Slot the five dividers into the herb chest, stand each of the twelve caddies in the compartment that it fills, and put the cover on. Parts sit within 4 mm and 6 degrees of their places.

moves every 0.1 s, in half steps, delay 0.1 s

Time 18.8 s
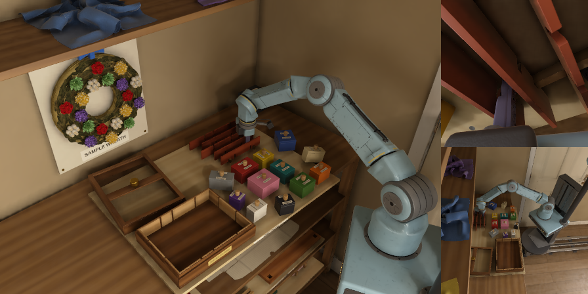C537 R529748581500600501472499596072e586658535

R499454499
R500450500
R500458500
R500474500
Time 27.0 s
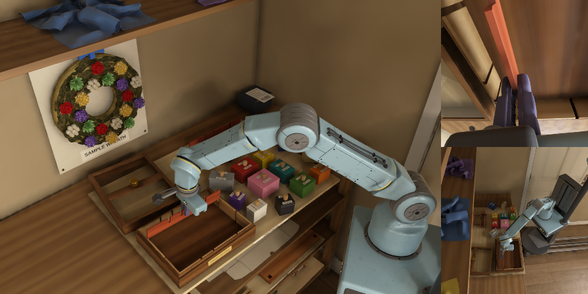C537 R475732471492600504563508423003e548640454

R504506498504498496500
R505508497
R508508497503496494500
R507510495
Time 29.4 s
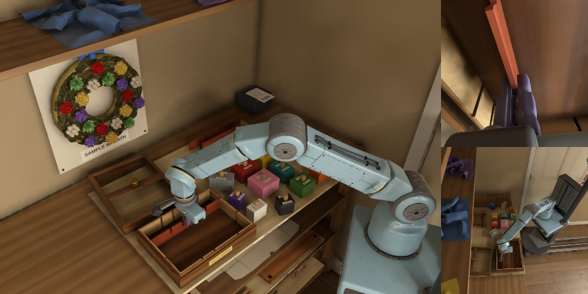C537 R475743471500600499565499424003e543648456

R500500500500500500514
hold
hold
hold
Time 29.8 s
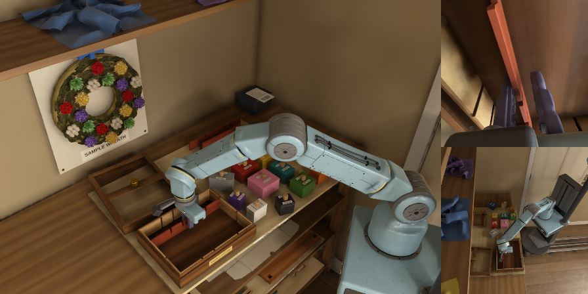C537 R475743471500600499565499424020e543648456

R499496501
R496484504
R496466513500494500500
R503450527501482501500
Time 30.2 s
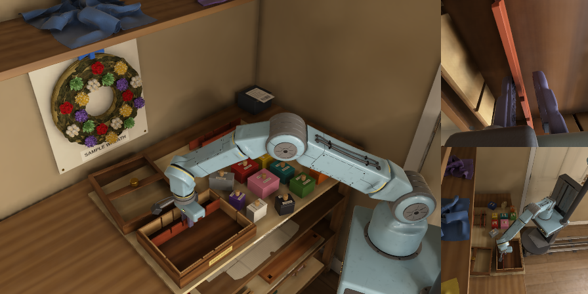C537 R475740471501600499566499425020e543648456

R508448548503468503500
R515466573504448504500
R518486594506432503500
R521496602507426504500
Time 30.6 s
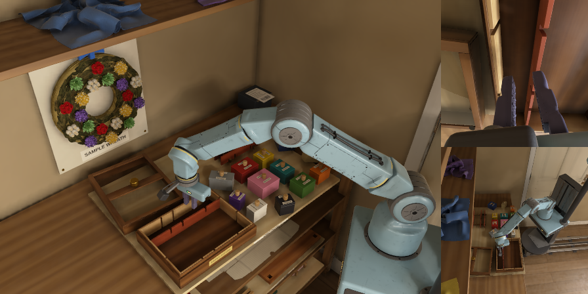C537 R478732487498600502589502454020e548641467

R521498599510424504500
R522498601511424502500
R522500601510426501500
R521500599510428501500
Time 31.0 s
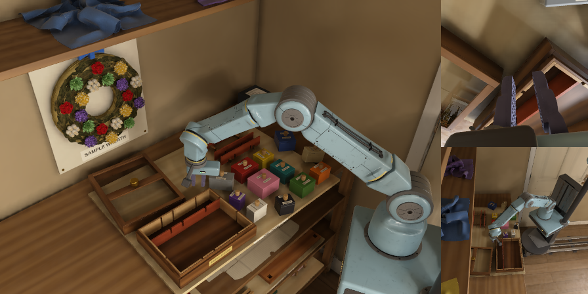C537 R482731508494600506599505509020e553640481

R521500599511426499500
R519500598513426498500
R521500599515426498500
R522498601515428498500
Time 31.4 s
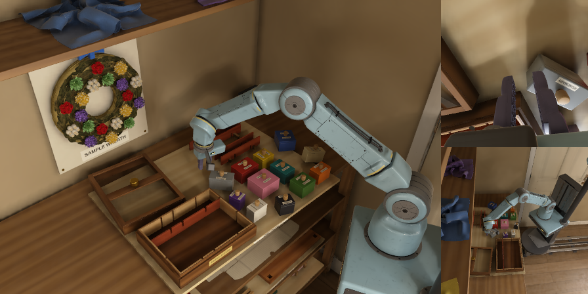C537 R487731530490599511580501560020e558642495

R522498601514426496500
R522500601515426495500
R521500599518428495500e530524565
R519498598518428495500
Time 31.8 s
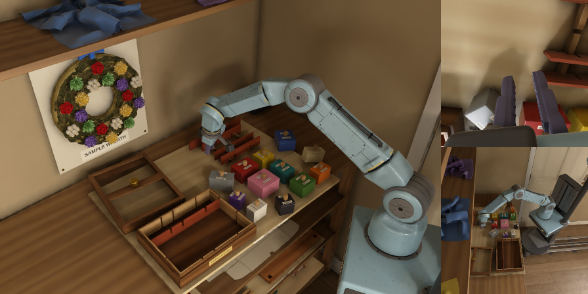C537 R492731552486598516537490592020e565646509

R521500602518428492500
R519500598518430492500
R520500601519428490500
R521502602519428490500
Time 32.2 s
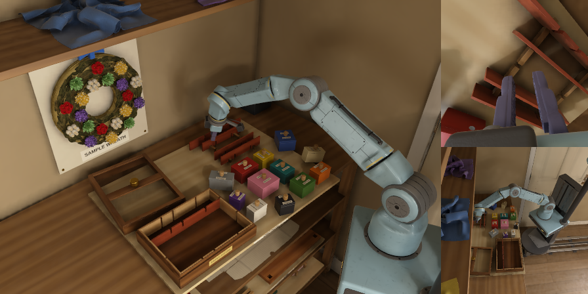C537 R497731573483596520484477596020e570654521

R518508597519430490500
R515514586518440492500
R509520570515454492500
R502526545510472495500
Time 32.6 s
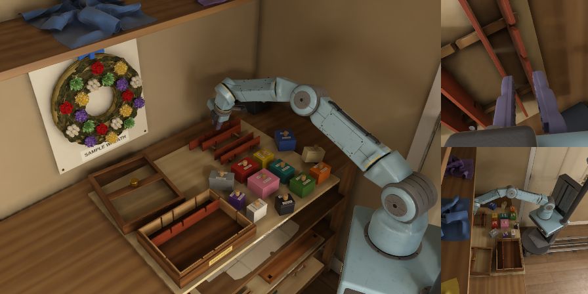C537 R500734592480595524443468576020e573667530

R497524521504488498500
R496512507503496500500
hold
hold
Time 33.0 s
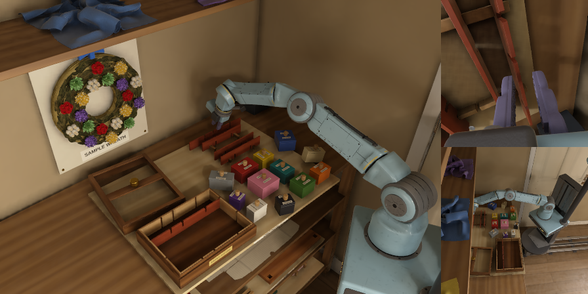C537 R500737595479594525438467572020e572672531

hold
R499514501
R496528504
R493532505
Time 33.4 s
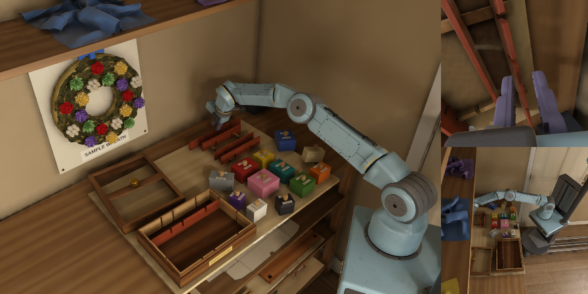C537 R499739595479594525438467572020e571672531

R493522505
R497514503
hold
hold
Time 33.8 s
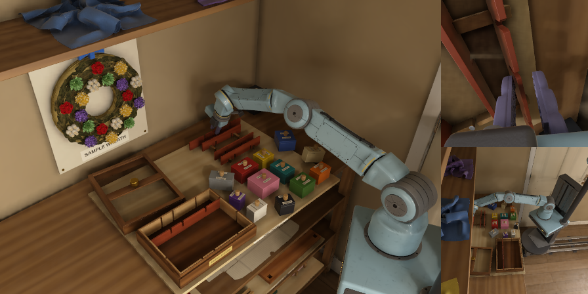C537 R498743596479594525438467572020e570678531

hold
hold
R500500500500500500480
hold
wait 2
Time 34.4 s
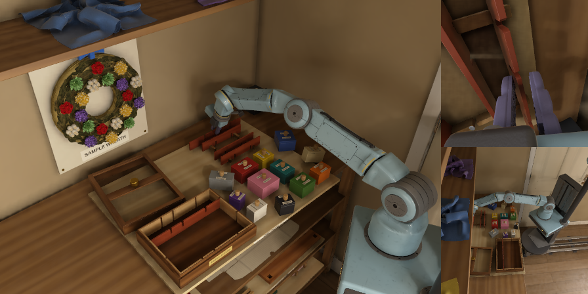C537 R498743596479594525438467572009e570678531

hold
hold
R495502506
R492502509
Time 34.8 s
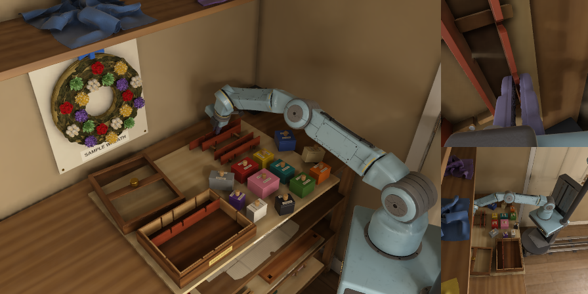C537 R499743596479595524438468572006e569679530

R489496512
R491486510
R491470510
R495452509
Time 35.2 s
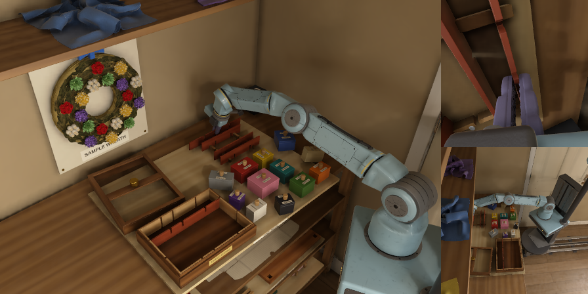C537 R498743596481596522438471572006e567682530

R493422505
R496406496
R497428470500500500500
R498450445496500499500
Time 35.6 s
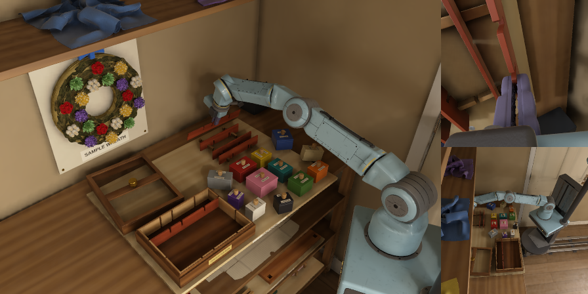C537 R497728595479594525438467572003e569669528

R498468431
R497480417497500497500e521420476
R496486394496500496500
R493490376494500497500
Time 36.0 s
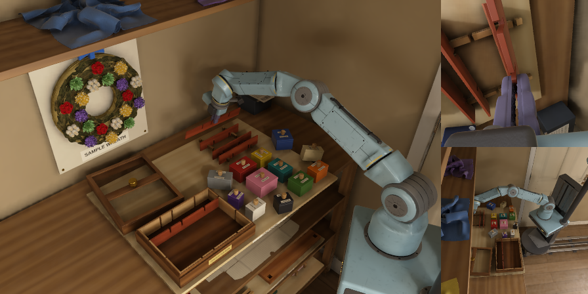C537 R497722582480595523438469572003e573656524

R494496369494500497500
R496502370493500496500
R494502369493500496500
R493500364494500495500
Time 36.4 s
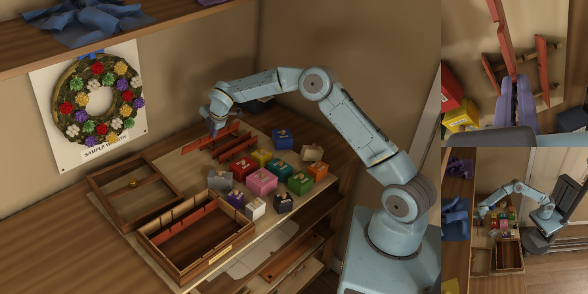C537 R495720555482596519438473574003e574640514

R494500363496500496500
R493500364494500497500e490466448
R496500370493500496500
R494500366493500496500
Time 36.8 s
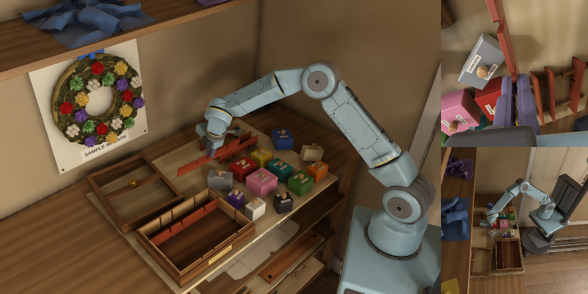C537 R493720522484598515437478575003e571630499

R493500364496500496500
R493500364496500496500
R496500367494500497500
R496502373494500497500
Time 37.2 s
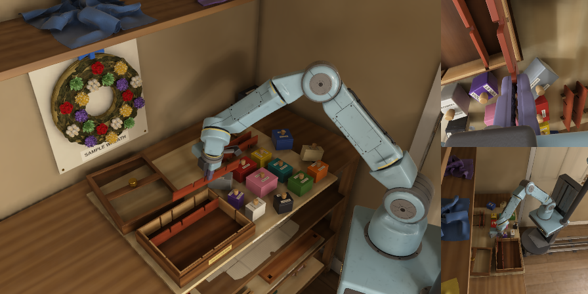C537 R492721492487598511437483576003e567626486

R494502371494500497500
R494506381496500496500
R494510390494498497500
R495514412494500497500
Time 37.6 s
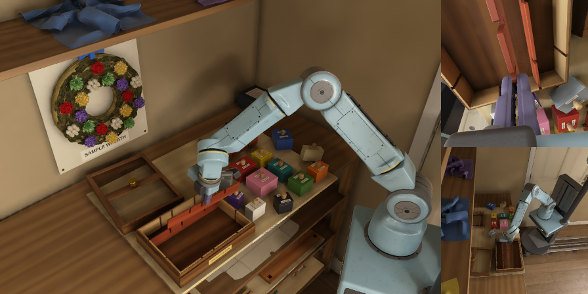C537 R491721466489599507436487576003e563625474

R497518444e483514482
R498516472
hold
R501502499
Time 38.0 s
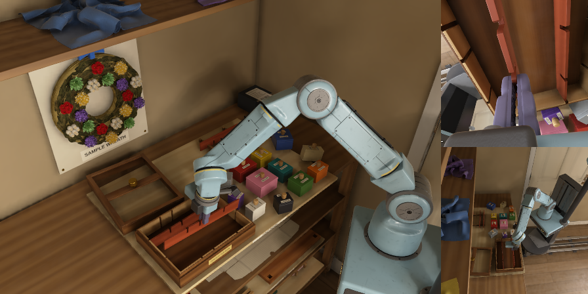C537 R490725455490599505437489577003e560628471

hold
hold
R494510500500498500500
R492520500503496500500
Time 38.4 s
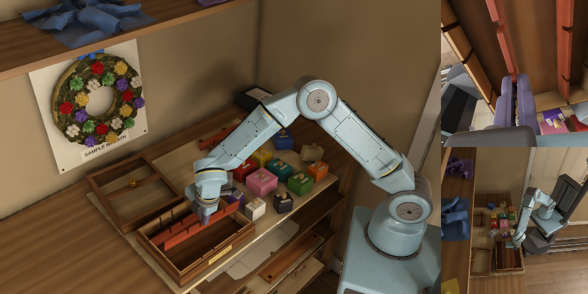C537 R490725455490599505436489576003e560628471

R494518500503498500500
R500508497500502500500
R503504497499504501500
R503506497
